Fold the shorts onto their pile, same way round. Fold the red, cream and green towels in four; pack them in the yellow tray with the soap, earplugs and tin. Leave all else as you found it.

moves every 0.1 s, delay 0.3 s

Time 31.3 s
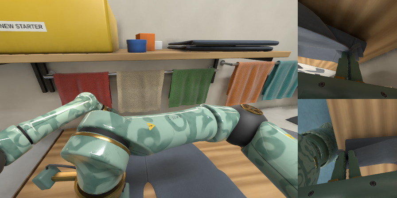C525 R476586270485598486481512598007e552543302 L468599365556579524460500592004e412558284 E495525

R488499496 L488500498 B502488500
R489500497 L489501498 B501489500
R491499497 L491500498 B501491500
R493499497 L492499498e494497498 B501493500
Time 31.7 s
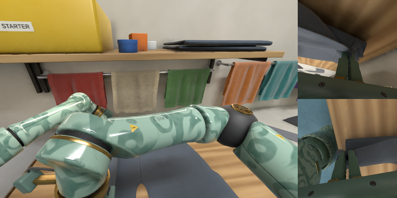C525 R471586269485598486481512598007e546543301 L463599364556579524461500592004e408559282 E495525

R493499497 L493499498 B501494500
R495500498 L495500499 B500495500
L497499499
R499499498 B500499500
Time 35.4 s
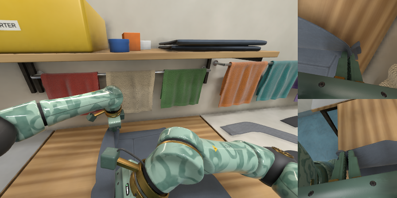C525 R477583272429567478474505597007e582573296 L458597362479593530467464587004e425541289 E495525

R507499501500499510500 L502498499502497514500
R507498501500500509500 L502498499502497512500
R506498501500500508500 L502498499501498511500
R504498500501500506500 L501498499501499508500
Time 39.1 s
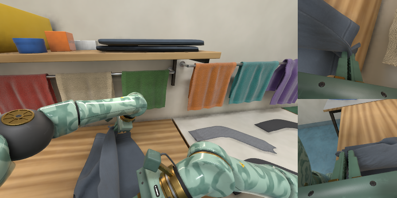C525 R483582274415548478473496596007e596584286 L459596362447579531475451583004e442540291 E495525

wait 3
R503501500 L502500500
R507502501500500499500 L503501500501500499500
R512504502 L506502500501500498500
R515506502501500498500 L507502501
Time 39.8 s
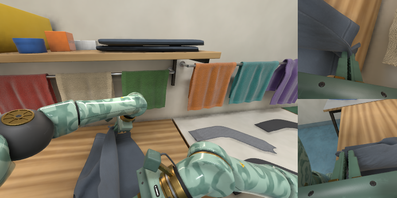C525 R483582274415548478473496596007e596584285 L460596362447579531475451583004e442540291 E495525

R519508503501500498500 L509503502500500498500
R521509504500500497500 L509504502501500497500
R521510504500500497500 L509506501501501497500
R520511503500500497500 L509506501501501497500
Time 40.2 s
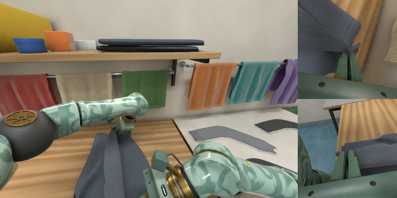C525 R488584275416550479473496596007e603583282 L462597362449580531474451583004e444542291 E495525

R520511504501500498500 L509506502501500497500
R520511504501500497500 L509506502501500497500
R520512504500500497500 L509506502501500496500
R519513504500499496500 L508506502501500496500
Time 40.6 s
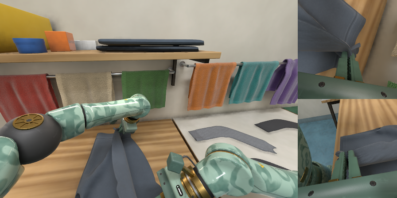C525 R497589277418553479473497596007e612581276 L466600363453582532472452583004e446543291 E495525

R518514504501500496500 L508507502501500495500
R518515503501500495500 L508508502502500495500
R518516503501500495500 L507508502502500495500
R517516504501500495500 L506508502501500495500
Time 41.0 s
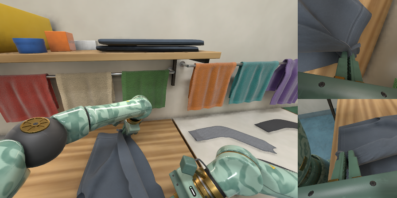C525 R506594279421557479473497596007e618579271 L470603364457584533469452582004e448546291 E495525

R516515503501500496500 L506508502501500495500
R513513502500500497500 L505507501501500496500
R510510502500500497500 L504505501501500497500
R507507501 L503504501501500498500
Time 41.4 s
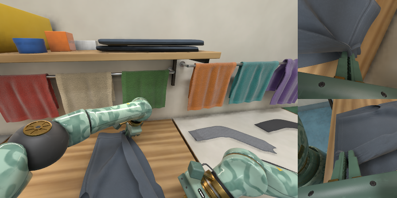C525 R514601281424562480473497596007e623577266 L473607365464587534466454582004e448548291 E495525

R504504500
R501501499500500499500
hold
hold
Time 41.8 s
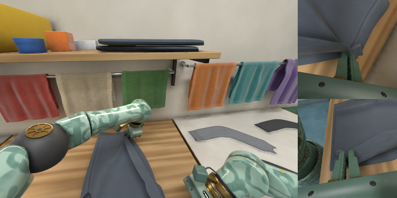C525 R518606282426565480473498596007e624576264 L474609366467588535464454581004e448549291 E495525

hold
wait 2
R500504499 L499500500
R501508498 L498501500
R501510497 L498502500
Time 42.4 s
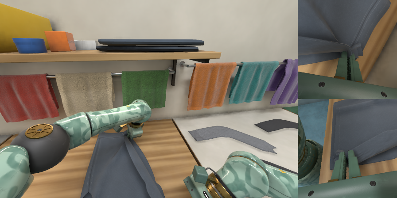C525 R517606282427565480473498596007e624576265 L474609366467588535464454581004e448549291 E495525

R501509498 L498502500
R500505498
hold
hold
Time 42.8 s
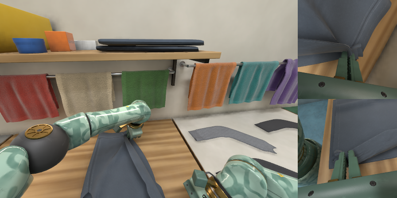C525 R518610281427565480472498596007e624577264 L474610366467588535464454581004e447550291 E495525

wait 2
R501500499500500500540 L499499501500500500531
R501500499500500500540
R500499499500500500538 L500499500
hold
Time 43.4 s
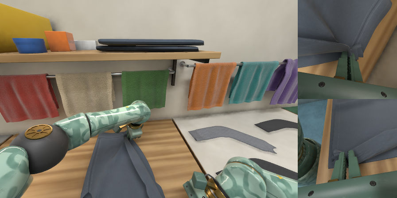C525 R518610281427565481473498596012e624578263 L473610366467588534464455581010e447550291 E495525

hold
hold
hold
hold
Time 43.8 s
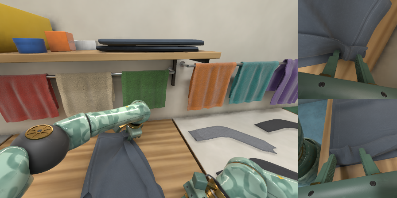C525 R518610281427565481473498596050e624578263 L473610366467588534464455581035e447550291 E495525

R500500499
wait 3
R503494501 L502495497
R506489501 L503490496
R508487501 L504487495
R508488501 L504488494
R508487502 L504488495
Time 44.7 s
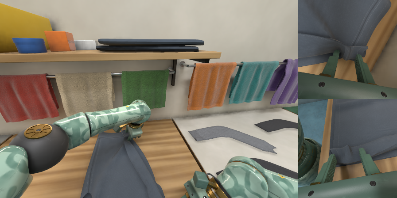C525 R519608281427565481473498596050e625576263 L474608365467588535464454581035e447548291 E495525

R507487501 L504487495
R507488501 L504487495
R507488501 L504488495
R504492501
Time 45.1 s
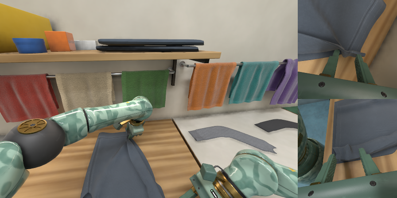C525 R522603282427565481473498596050e627572261 L476603363467588535464454581035e446545291 E495525

hold
hold
hold
L500499499
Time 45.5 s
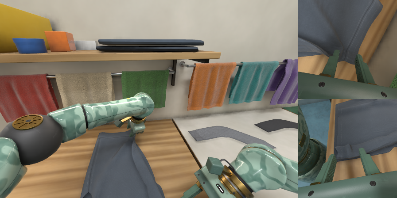C525 R524599283427565481473498596050e629571261 L477600362467588535464454581035e446543291 E495525

hold
R499499500500500499540
R497499502500500498540
R494498504501501495540
R490497506502502492524
R486497508502502490500
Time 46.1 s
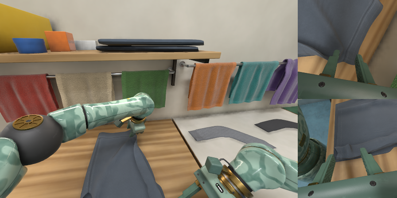C525 R524599283427566481473498596086e628571262 L477600362467588534464455581035e446543291 E495525

R483498510502502488500
R481498511502503487500
R481498511503504486500
R481499511504503486500
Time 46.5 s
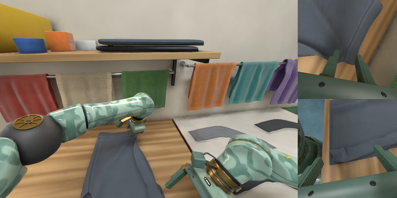C525 R518598287437576484475500597110e620572273 L477600362467588534464455581035e446543291 E495525

R481500511503503487500
R481501511503503487500
R481501511503502486500
R480502511503501486500
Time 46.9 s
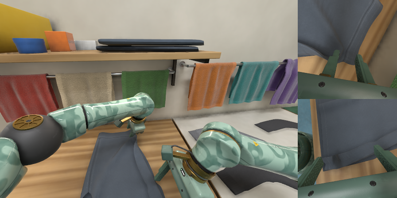C525 R510598292453588490480500598110e605568288 L477600362467588534464455581035e446543291 E495525

R479503512503501486500
R477505512503501486500
R477507512503500487500
R479508511503500486500
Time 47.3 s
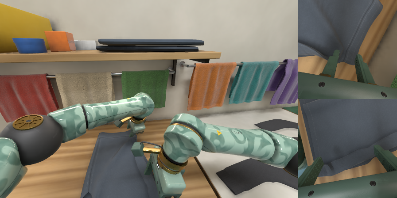C525 R501599297472596494482501598110e587560298 L477600362467588534464455581035e446543291 E495525

R483510509503500486500
R486512505503500488500
R490515502502500492500
R493516500
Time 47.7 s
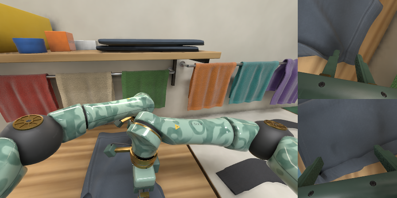C525 R492603302493600498483501598110e568552302 L477600362467588534464455581035e446543291 E495525

R496515499
R499511499
R500506499
hold
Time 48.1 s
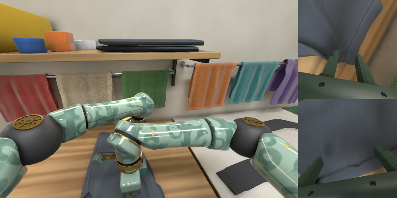C525 R489610302500600499483501598110e561553302 L477600362467588534464455581035e446543291 E495525

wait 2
R500500499
R500502499
R500503499
R500503500
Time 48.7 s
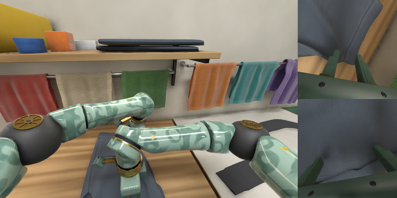C525 R489612302500600500483500598110e561555302 L477600362467588534464455581035e446543291 E495525

R499502500
R499502499
R500503499
R500503499
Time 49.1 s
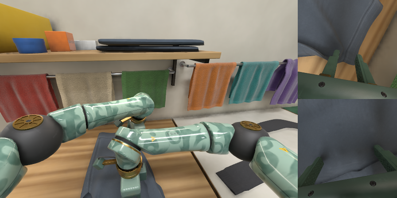C525 R489613302500600500483500598110e561556302 L477600362467588534464455581035e446543291 E495525

R500503500
R500503500
R500503499
R500503499
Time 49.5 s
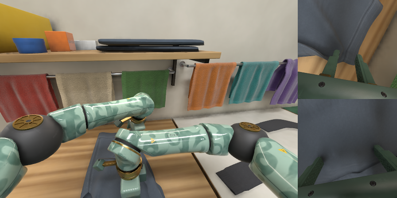C525 R489615302500600500483500598110e561556302 L477600362467588534464455581035e446543291 E495525

R500503499
R500499499
hold
hold
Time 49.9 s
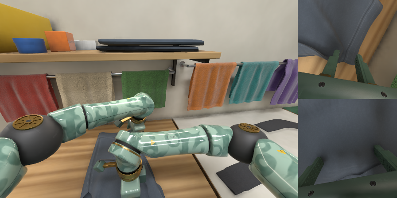C525 R488616302500600500483500598110e561557302 L477600362467588534464455581035e446543291 E495525

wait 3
R500499500
R500498500
hold
hold
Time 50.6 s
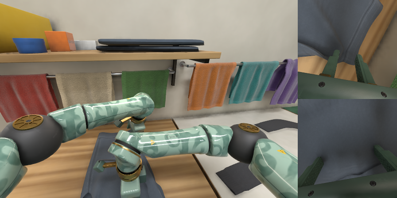C525 R489616302500600500482500598110e561557302 L477600362467588534464455581035e446543291 E495525

hold
R503499500
R506498500
R509498501
R512498501
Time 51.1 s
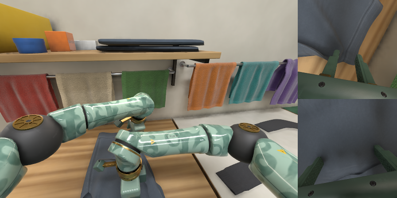C525 R489615302500600500482500598110e561557302 L477600362467588534464455581035e446543291 E495525

R514499502501499499500
R516499503
R517499502500500500500
R518499502
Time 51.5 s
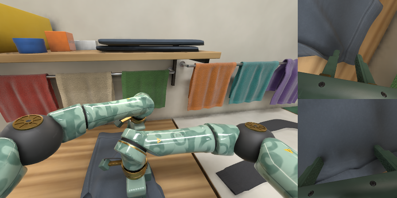C525 R494615303500600500482500598110e566556302 L477600362467588534464455581035e446543291 E495525

R517500502
R517500503
R517499503
R517499503
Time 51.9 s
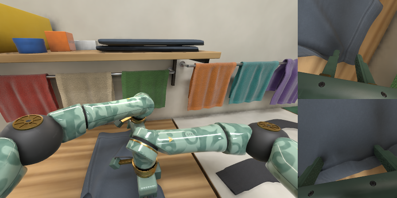C525 R501615304500600500482500598110e573555302 L477600362467588534464455581035e446543291 E495525

R517500502
R516500502
R517499502
R517498503
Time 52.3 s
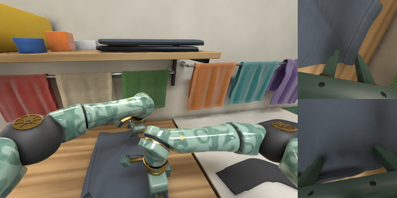C525 R508615306500600500482500598110e580555300 L477600362467588534464455581035e446543291 E495525

R517498503
R517498503
R517498502
R516497502
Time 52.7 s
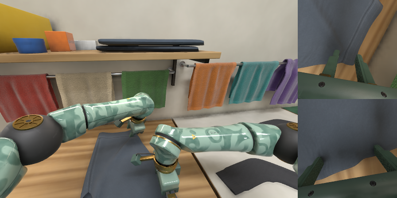C525 R516614307500600500482500598110e587554298 L477600362467588534464455581035e446543291 E495525

R515496501
R514495500
R513493499
R513490498
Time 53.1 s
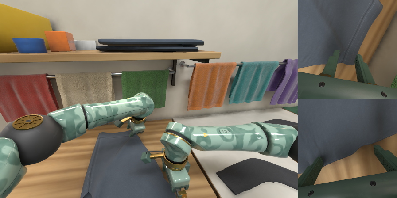C525 R522614308500600500482500598110e592553297 L477600362467588534464455581035e446543291 E495525

R513488496
R512487494
R510487494
R509488495
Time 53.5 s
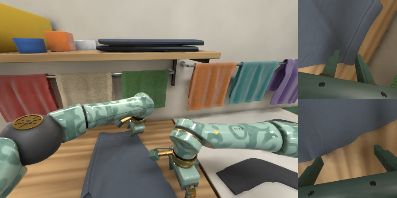C525 R528610307500600500482500598110e599550294 L477600362467588534464455581035e446543291 E495525

R507490495500500499500
R505493496
hold
hold
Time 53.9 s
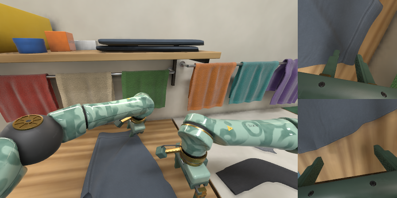C525 R532605305500600500482500598110e603547292 L477600362467588534464455581035e446543291 E495525

R500499499
hold
E501502
E505517
E512542
E519563
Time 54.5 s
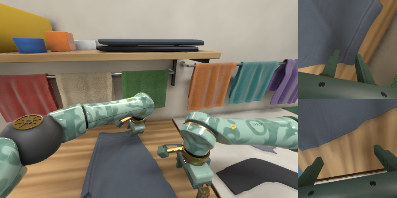C525 R533604305501600500482500598110e603547291 L477600362467588534464455581035e446543291 E495525

E520566
E514547
hold
hold
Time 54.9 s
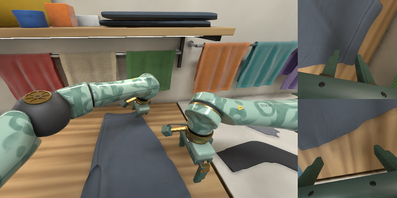C537 R538599304501600500488500599110e607541286 L486595364469588537469455584035e450538295 E499537

hold
hold
hold
hold
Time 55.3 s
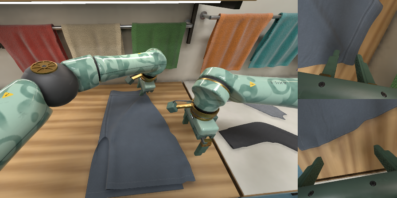C542 R540597304501600500491500600110e609539284 L490593365470588537471455584035e452536297 E500542

R499500498500499500492 L501500499500500498510
R498501497 L502502499499500496500
R497502495500498500492 L504503500498501493500
R497503493500498500500 L506505500497502490500
R496504491500497500492 L507505499497502488500
R495504490500497500500 L507506499497501486500
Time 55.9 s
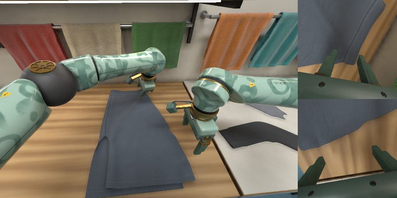C542 R539597303501600500489500599096e608540284 L490594366476590536469458585045e450537298 E500542

R495504489500496501492 L508507500496501485500
R495504490500496501500 L508506500496502486500
R495504490500497500492 L508506500497502486500
R495504490500497500500 L508506499497501486500
